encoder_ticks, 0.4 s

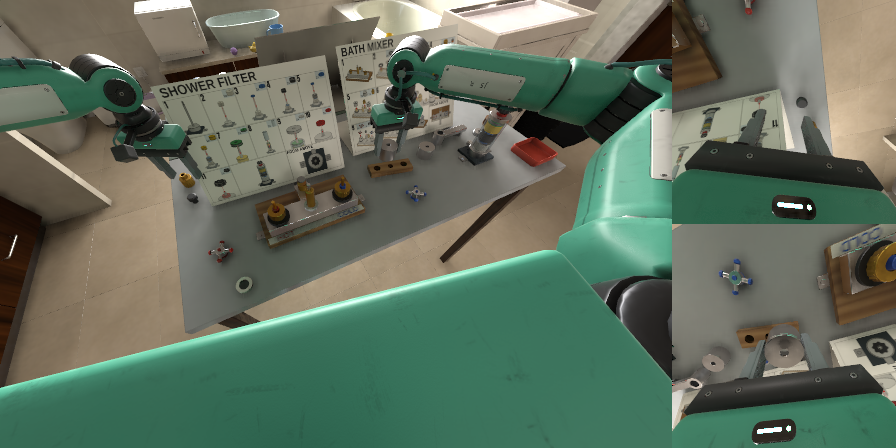R joints 95 52 -95 104 -87 88 -129, 580 -277 113, 0 0 -100, -2 100 0, 50. L joints 114 45 -119 102 104 -74 36, 598 250 129, 3 -2 -100, 26 97 -1, 54. Torso joints 601. Base. Camera 123 -18 528, 52 -13 -85, -24 -97 0
3128,2643,973,3233,1053,3055,578,50,3350,2560,693,3207,3227,1208,2459,54,601,0,0,2048

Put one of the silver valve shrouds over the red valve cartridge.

3172,2545,1003,3278,1109,3097,692,40,3290,2612,712,3099,3220,1245,1953,54,601,0,0,2048
